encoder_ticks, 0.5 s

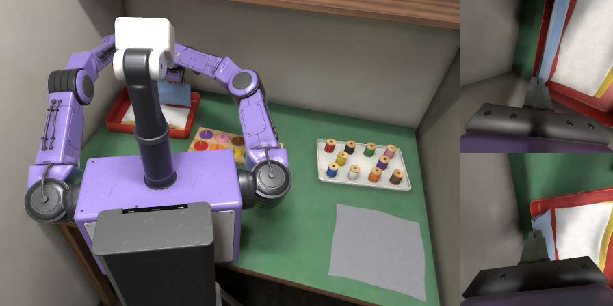R joints 108 3 67 52 68 85 130, 702 -41 930, 46 -12 -88, -85 22 -47, 2. L joints 122 -3 11 49 8 -54 100, 749 139 930, 46 -12 -88, -85 22 -47, 2. Torso joints 633. Base. Camera -455 -81 1699, 70 -9 -71, -12 -99 2
3280,2078,2812,2640,2823,3010,3523,2,3438,2009,2177,2600,2143,1437,3184,2,633,0,0,2048

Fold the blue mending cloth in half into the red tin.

3276,2113,2816,2736,2826,3018,3576,0,3486,2016,2167,2726,2134,1481,3173,0,633,0,0,2048
